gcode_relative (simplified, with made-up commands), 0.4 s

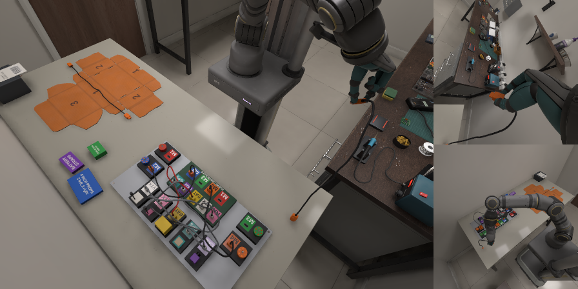R 275 433 383, 6 21 -98, -80 59 8, 5, tips 16 27 105, 13 51 106, 6 38 53. Base. Camera 748 435 696, -45 -36 -82, -67 74 5

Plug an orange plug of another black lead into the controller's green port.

G91 G1 X0.2 Y1.8 Z0.0 A0.0 B0.0 C0.0 S0.0
M100 (base) 0.0 -2.2 0.0
